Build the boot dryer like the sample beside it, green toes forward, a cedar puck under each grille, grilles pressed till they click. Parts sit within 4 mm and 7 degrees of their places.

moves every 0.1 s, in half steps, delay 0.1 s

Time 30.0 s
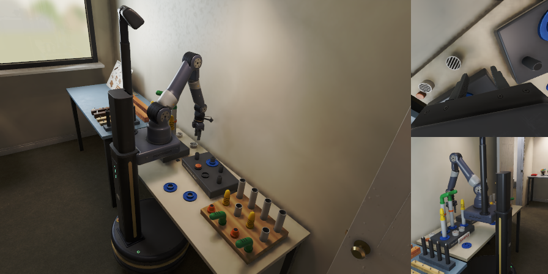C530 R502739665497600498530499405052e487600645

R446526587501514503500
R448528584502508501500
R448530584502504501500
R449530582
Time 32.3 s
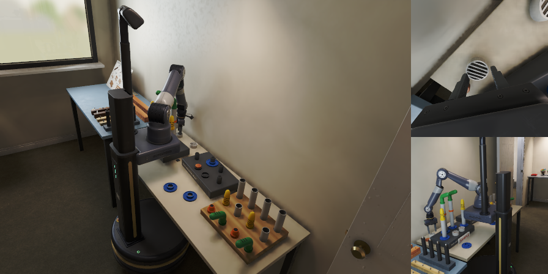C530 R467763722495600499521500402052e461630683

R499502502500500500523
R498506504
R496508503
R496510503
R496518503
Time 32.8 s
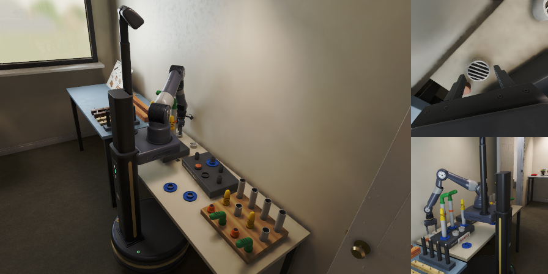C530 R466764723495600499521500402071e461631684

R497524501
R499528497
R499524497
R499514497
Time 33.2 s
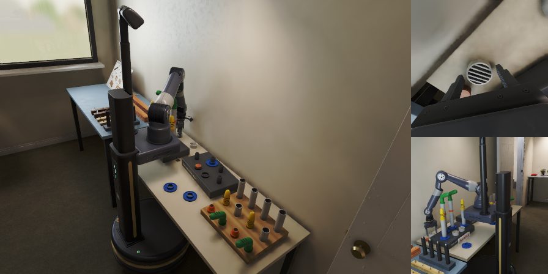C530 R466769723495600499521500402075e461635686

hold
hold
hold
R501498498500500500468
hold
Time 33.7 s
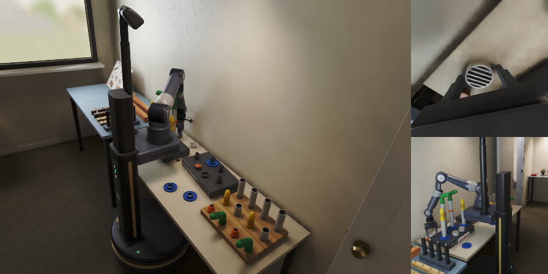C530 R466771723495600499521500402075e461637687

hold
hold
hold
hold
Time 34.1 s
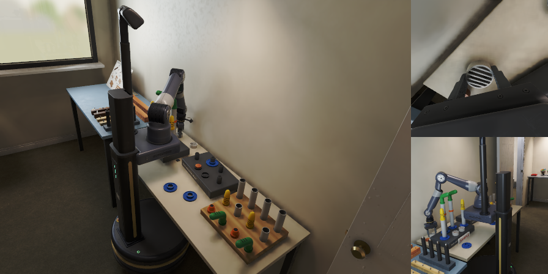C530 R466771723495600499521500402056e461637687

R503486490500504500500
R511462474500510500500
R523446451500518500500
R533448427500528500500
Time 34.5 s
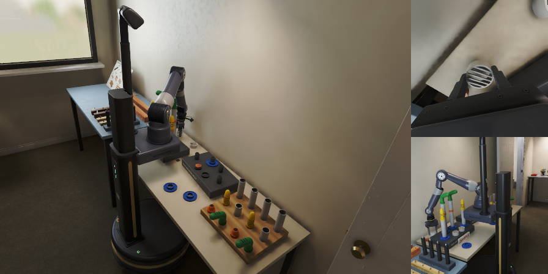C530 R468766719495600499516500401056e462633685

R539452412500534500500
R541456407500536500500
R541458407500536500500
R541460407498534499500
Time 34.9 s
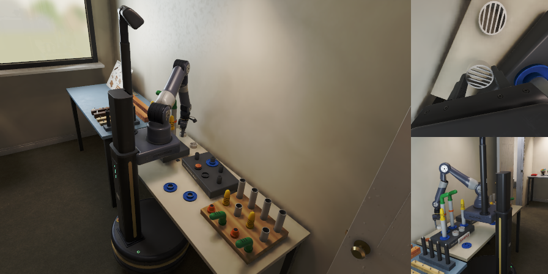C530 R476756700494600501490501400056e469619675

R541460407498532499500
R540460406500528500500
R540460406500520500500
R538460405
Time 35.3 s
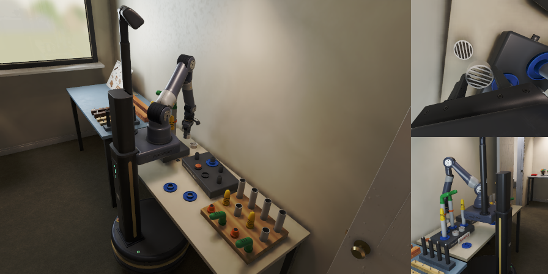C530 R485747680494600503468501405056e477608663

R536462404
R536462404
R534464403
R532466402
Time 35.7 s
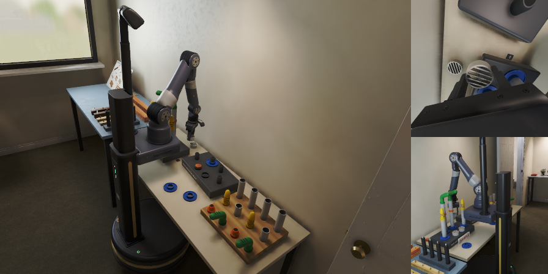C530 R493739658495600503466501406056e483599646

R532474399
R531484397
R529496396
R529506396
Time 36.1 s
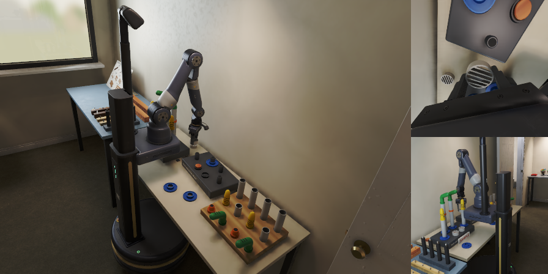C530 R499734636495600503466501406056e488593629

R526516397
R525526398
R523534402
R522536410
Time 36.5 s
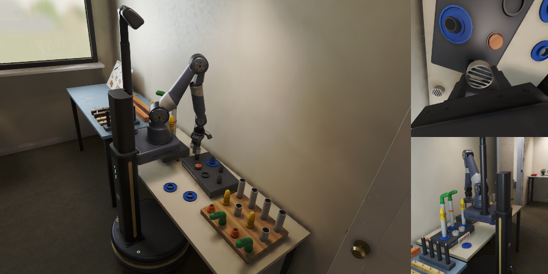C530 R505738613495600502466501406056e497595613

R518538426
R513538448
R508528471
R502514487500500500500
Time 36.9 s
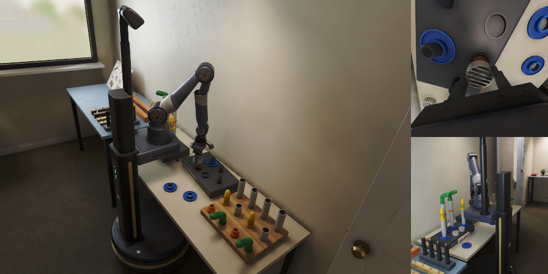C530 R508746599495600502466500406056e507603599

hold
R500500500
hold
R501500498
R505502496
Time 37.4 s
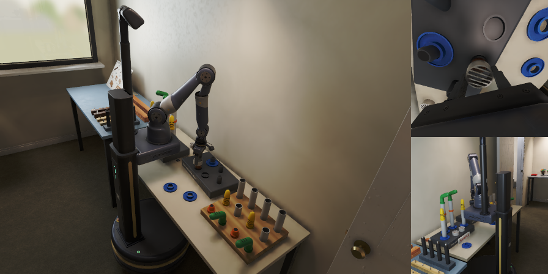C530 R508747598495600502466500406056e509604597

R505510496
R504522497
R501528498
R500526500
